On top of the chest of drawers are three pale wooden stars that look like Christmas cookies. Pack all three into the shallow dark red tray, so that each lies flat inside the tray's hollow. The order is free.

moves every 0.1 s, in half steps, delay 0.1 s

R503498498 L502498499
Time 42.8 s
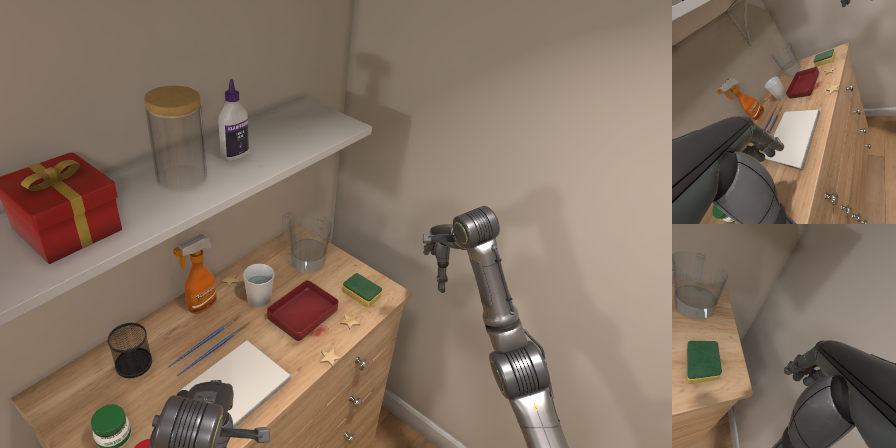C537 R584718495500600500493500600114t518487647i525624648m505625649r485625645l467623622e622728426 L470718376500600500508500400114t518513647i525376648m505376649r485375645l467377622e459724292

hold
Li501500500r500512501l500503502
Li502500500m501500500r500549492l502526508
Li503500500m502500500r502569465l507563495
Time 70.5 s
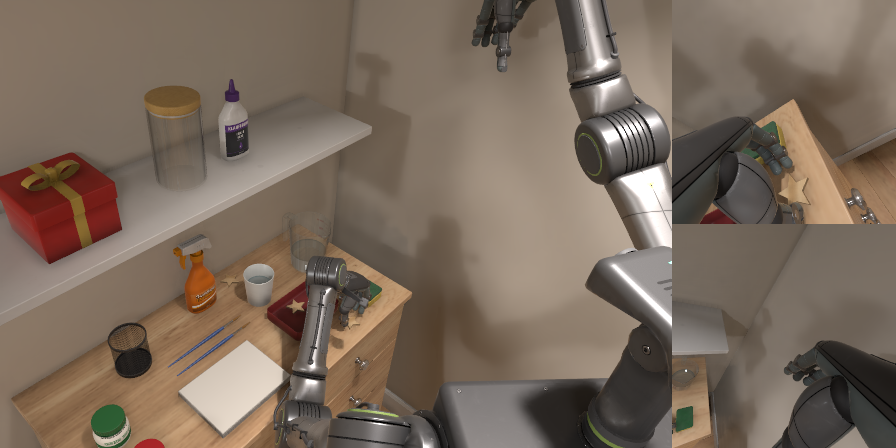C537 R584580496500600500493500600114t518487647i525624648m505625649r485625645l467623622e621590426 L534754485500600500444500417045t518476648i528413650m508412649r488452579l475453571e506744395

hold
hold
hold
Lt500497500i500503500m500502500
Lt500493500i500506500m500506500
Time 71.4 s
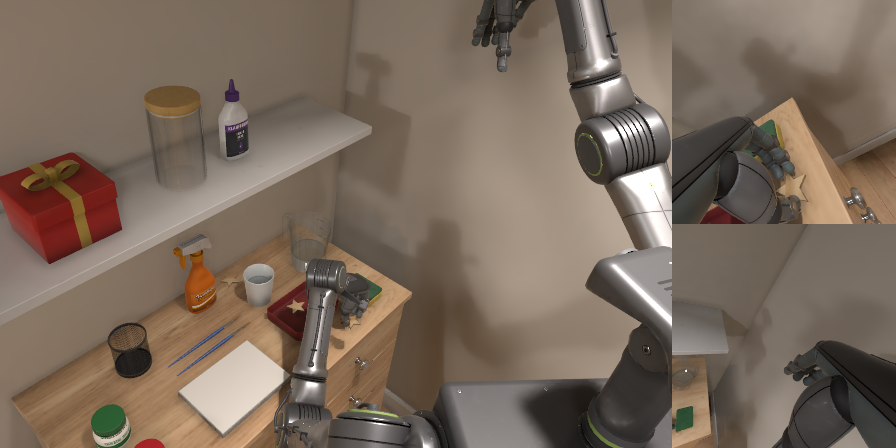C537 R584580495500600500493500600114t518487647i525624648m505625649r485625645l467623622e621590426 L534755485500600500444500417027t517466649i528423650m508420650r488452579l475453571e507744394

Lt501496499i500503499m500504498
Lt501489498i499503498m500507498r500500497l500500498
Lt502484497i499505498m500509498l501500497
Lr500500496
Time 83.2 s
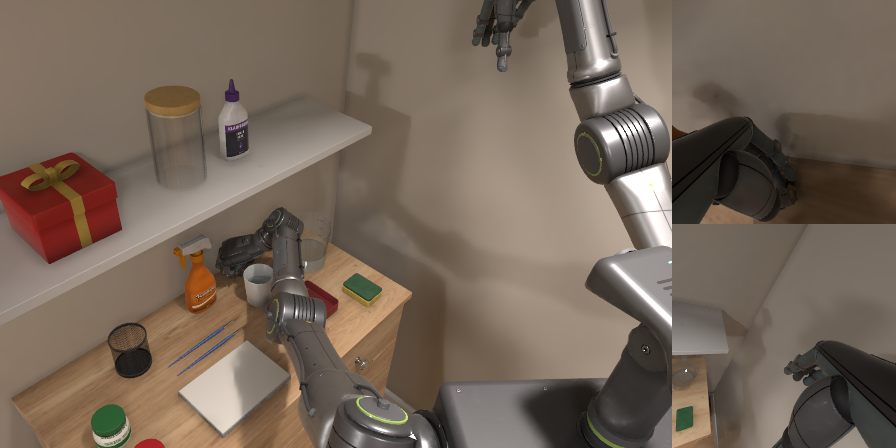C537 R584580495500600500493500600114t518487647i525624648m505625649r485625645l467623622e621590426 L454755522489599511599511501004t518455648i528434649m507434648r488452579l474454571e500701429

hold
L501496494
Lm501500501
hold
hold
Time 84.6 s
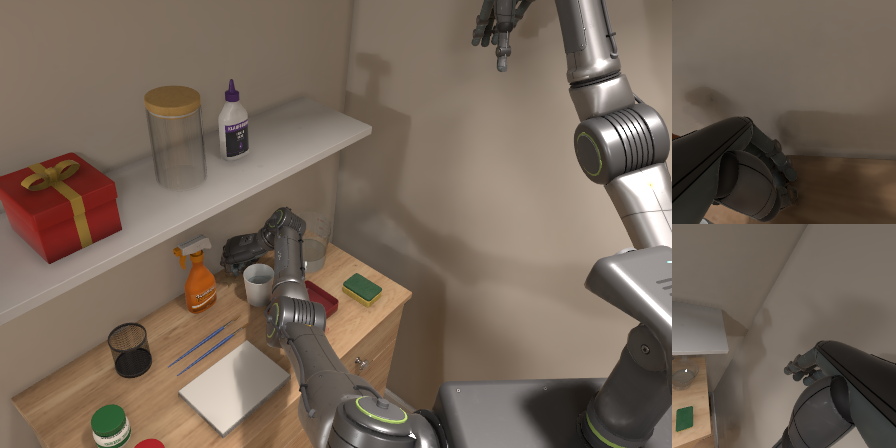C537 R584580496500600500493500600114t518487647i525624648m505625649r485625645l467623622e621590426 L457755524492599511599509493004t518455648i528434649m507433649r488452579l474454571e500703428

L519498504501512497500
L513496501501508497500
hold
hold
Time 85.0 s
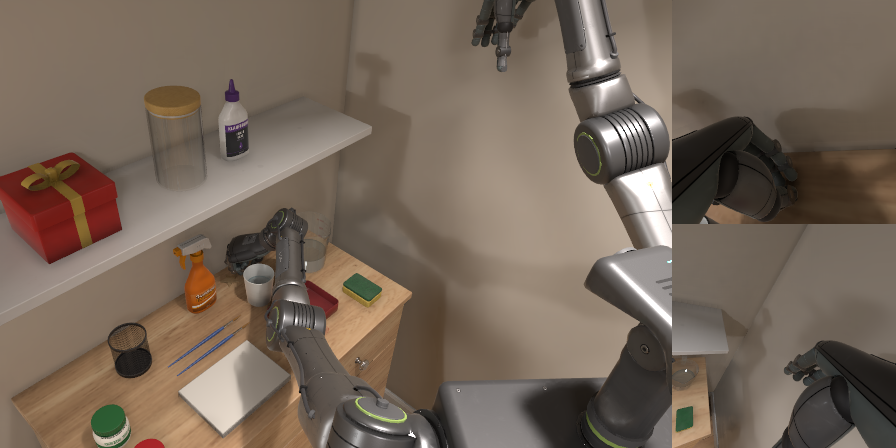C537 R584580496500600500493500600114t518487647i525624648m505625649r485625645l467623622e621590426 L460755525495599512599507486004t518455648i528434649m507433649r488452579l474454571e500705427

hold
hold
R504504495 L502494496
R504510495e498506497 Le502500506
R504520495e498516497 Le502508506
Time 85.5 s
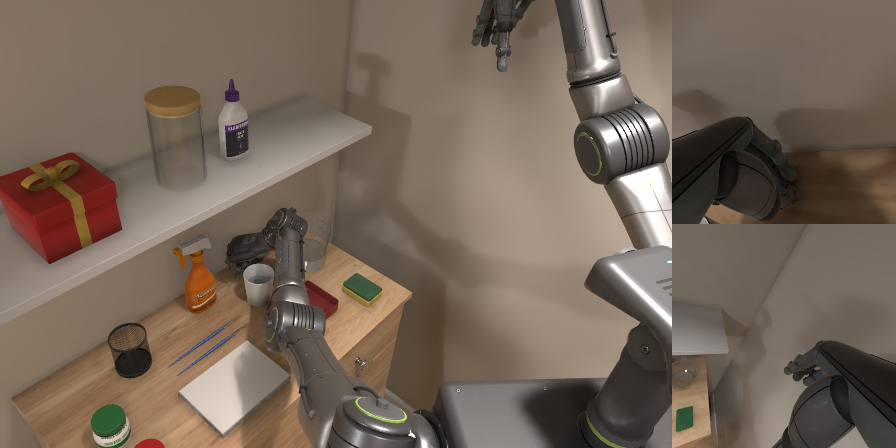C537 R584580496500600500493500600114t518487647i525624648m505625649r485625645l467623622e622591426 L460755525495599512599507485004t518455648i528434649m507433649r488452579l474454571e500705427

R504530495e498524494 Le499518506
R504538495e499534496 Le500524507
R504544495e498540497 Le498526508
R505546497e498544497 Le497530509
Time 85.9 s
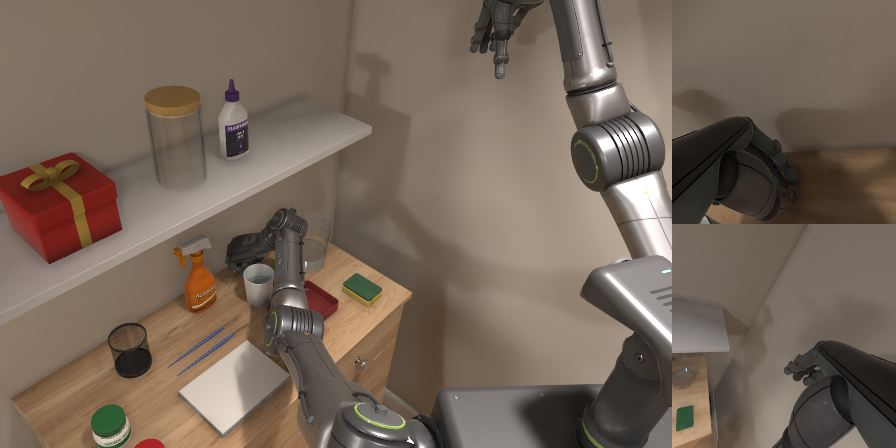C537 R584585496500600500493500600114t518487647i525624648m505625649r485625645l467623622e621595426 L460755525495599512599507485004t518455648i528434649m507433649r488452579l474454571e499709427

R507546496e500552512 Le498518508
R506542494e500542500 Le499522510
R506538494e497532488 L502498496e498528508
R504526495e496516483 Le498518508
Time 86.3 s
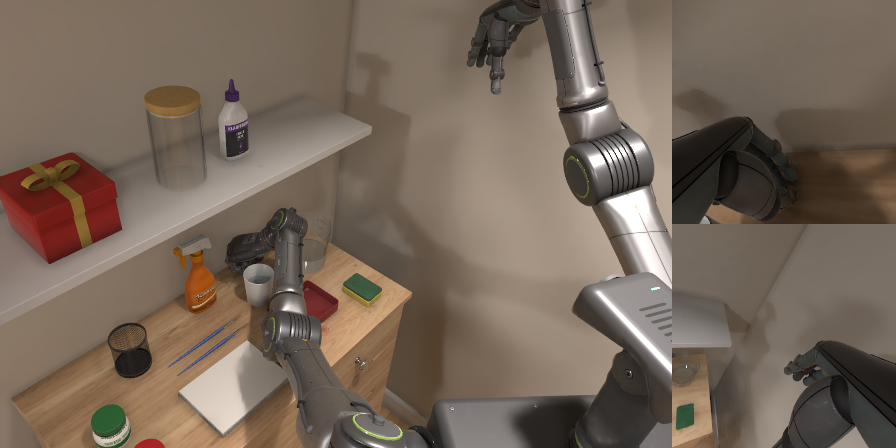C537 R584592496500600500493500600114t518487647i525624648m505625649r485625645l467623622e622603428 L460755525495599512599507485004t518455648i528434649m507433649r488452579l474454571e498713428

hold
hold
hold
hold
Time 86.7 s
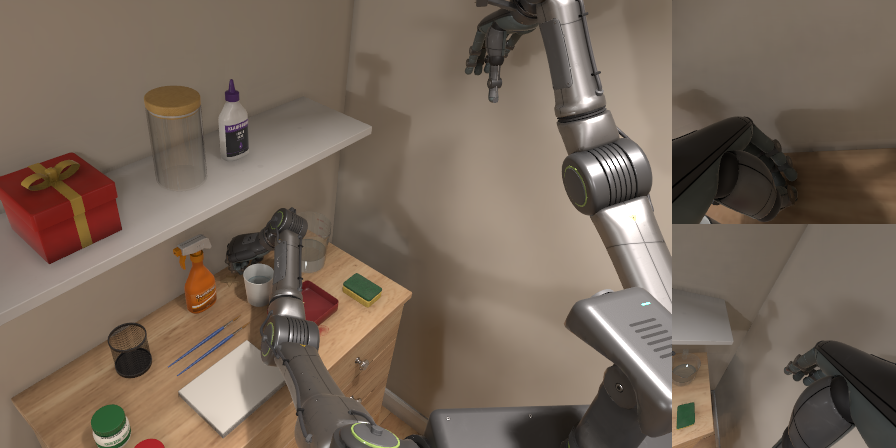C537 R584595495500600500493500600114t518487647i525624648m505625649r485625645l467623622e621605426 L460755525495599512599507485004t518455648i528434649m507433649r488452579l474454571e497717428

hold
hold
hold
L502492496500498500500t500504500i500496500m500497500
L502490496500496500500t500507500i500493500m500493500
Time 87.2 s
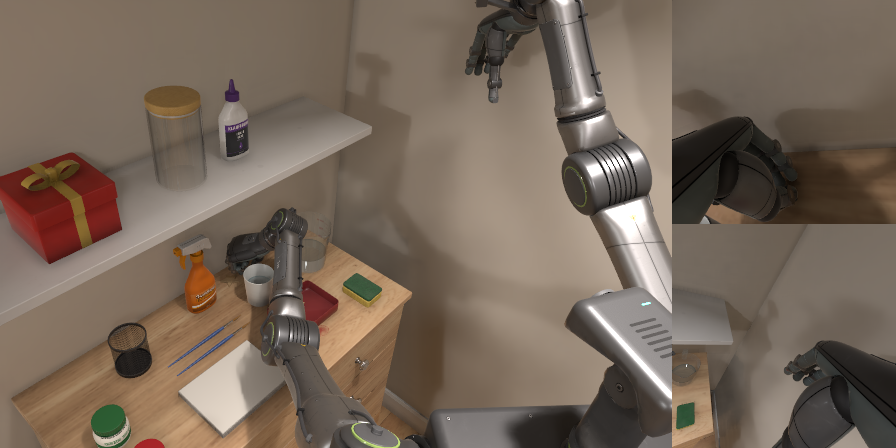C537 R584595496500600500493500600114t518487647i525624648m505625649r485625645l467623622e621605426 L460755525495599512599507485004t518455648i528434649m507433649r488452579l474454571e497717428

L502486496499492498500t500510500i500490500m500490500
L499486496499490498500t500511500i500489500m500489500
L498486494496488498500t500511500i500489500m500489500
L496486491496488498500t500511500i500489500m500490500
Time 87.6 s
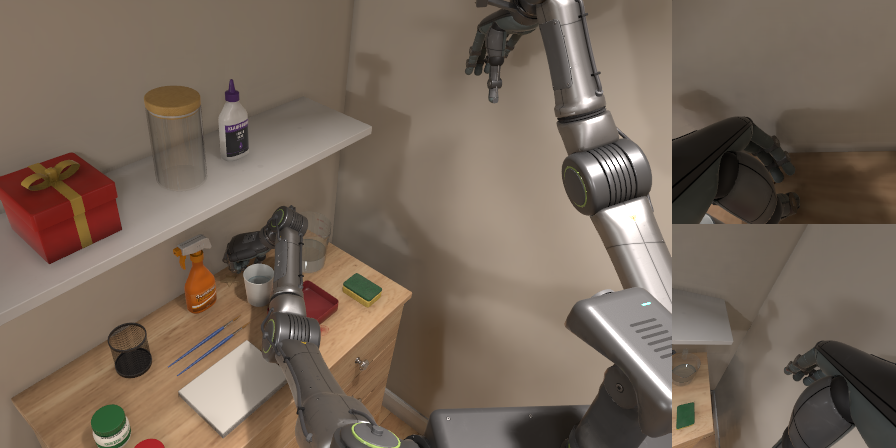C537 R584595496500600500493500600114t518487647i525624648m505625649r485625645l467623622e621605426 L460754525495599511599506488025t518465648i528423649m507423649r488452579l474454571e498715429

L498488489496488498500t500511500i500489500m500490500
L497490488496488498500t500511500i500489500m500489500
L495492489498486497500t500511500i500489500m500489500
L494492487498486497500t500511500i500490500m500489500
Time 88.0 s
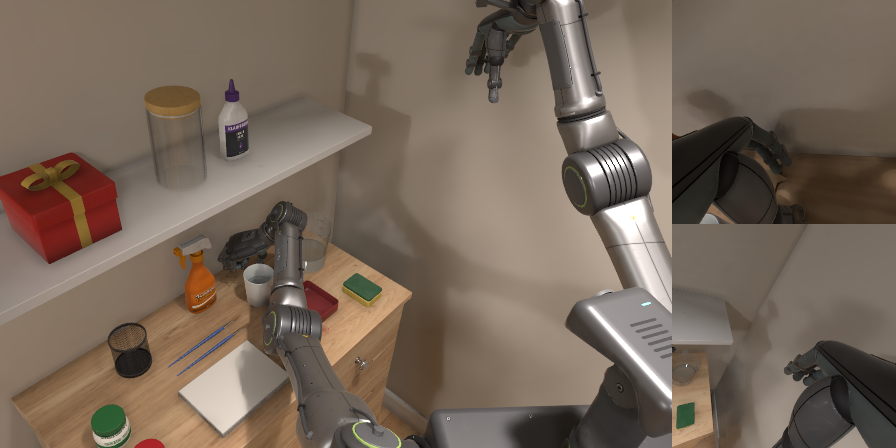C537 R584595496500600500493500600114t518487647i525624648m505625649r485625645l467623622e621605426 L459752524496600509600504495052t518479648i528409649m507409649r488452579l474454571e498711431

L493494485498486497500t500510500i500491500m500491500
L493496485498488497500
L493496485498488497500
L495498484496488498500
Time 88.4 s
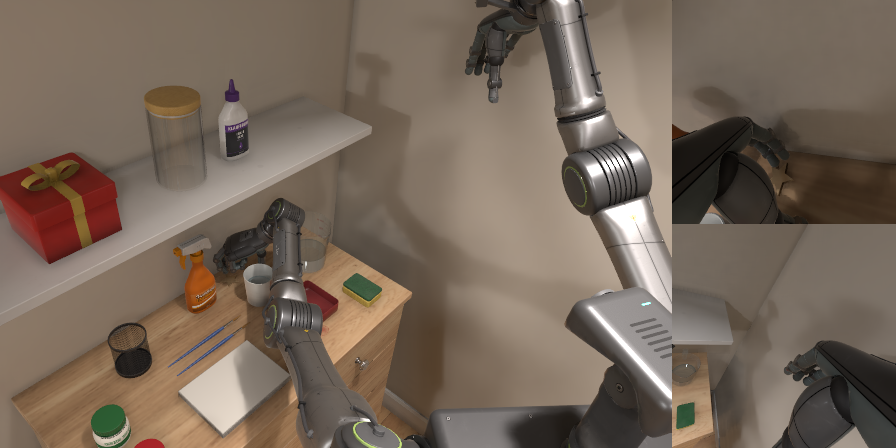C537 R584595496500600500493500600114t518487647i525624648m505625649r485625645l467623622e621605426 L458752522498600508600502502077t518491648i528397649m507397649r488452579l474454571e498708432

L494498483496488498500
L492500481495488496500
L491500482498488497500
L491500482498488497500
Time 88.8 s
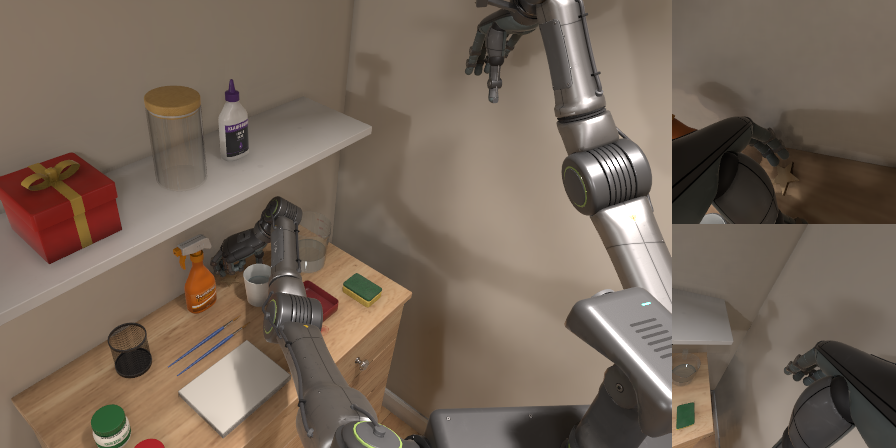C537 R584595496500600500493500600114t518487647i525624648m505625649r485625645l467623622e621605426 L457752520499600505600501509078t518492648i528396649m507396649r488452579l474454571e498705433

L494500483499490498500
L495500484499492498500
hold
hold
